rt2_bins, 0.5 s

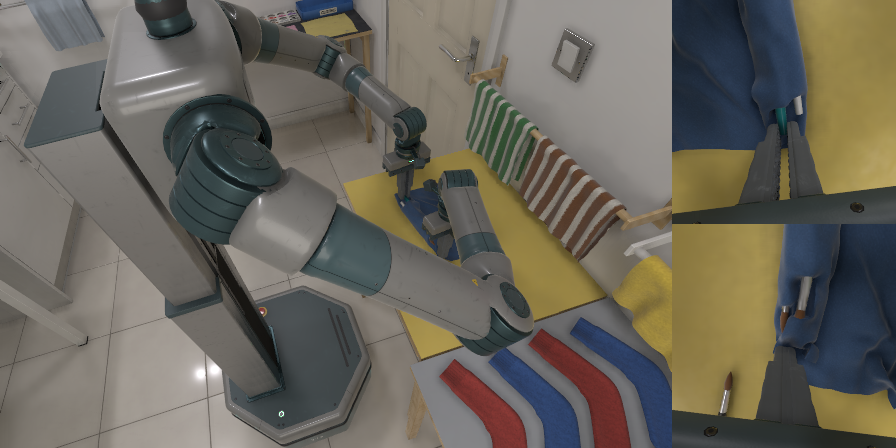R 510 -89 774, 0 0 -100, 100 9 0, 0. L 498 145 788, 0 0 -100, -100 -9 0, 9. Base. Camera 132 -585 1641, 12 63 -77, 95 -30 -9

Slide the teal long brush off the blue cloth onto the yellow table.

0 128 128 128 128 128 128 255 127 136 129 128 128 128 243 128 128 128
